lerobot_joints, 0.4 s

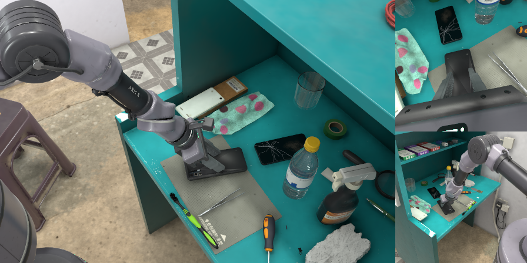R joints 57 66 88 -134 10 -41, 355 -552 28, 20 -51 -84, -93 -37 0, 40. Torso joints 162. Camera -207 -610 911, 59 11 -80, 18 -98 -1
{"j1.pos": 56.9, "j2.pos": 65.7, "j3.pos": 87.6, "j4.pos": -134.1, "j5.pos": 9.9, "j6.pos": -40.7, "grip.pos": 36, "t1.pos": 161.9}

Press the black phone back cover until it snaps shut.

{"j1.pos": 57.0, "j2.pos": 64.5, "j3.pos": 87.9, "j4.pos": -123.7, "j5.pos": 8.4, "j6.pos": -50.5, "grip.pos": 36, "t1.pos": 161.5}
